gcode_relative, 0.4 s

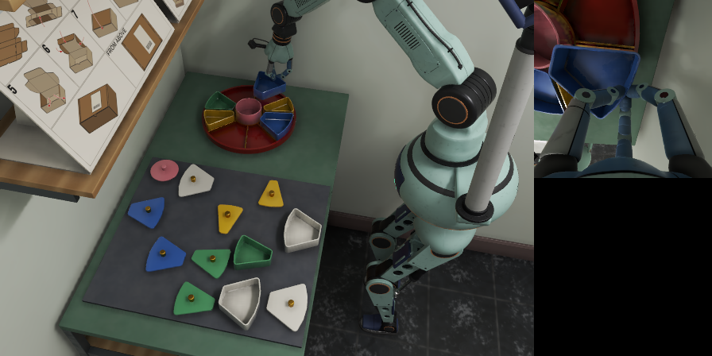R 527 -286 89, 14 0 -99, -40 -92 -6, 2, tips 0 -4 143, 7 8 143, -7 9 143. Base. Camera 265 1047 1177, 14 -63 -77, -98 -21 0

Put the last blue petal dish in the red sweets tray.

G91 G1 X-0.3 Y2.2 Z-39.4 A-0.1 B0.5 C-0.5 S0.0
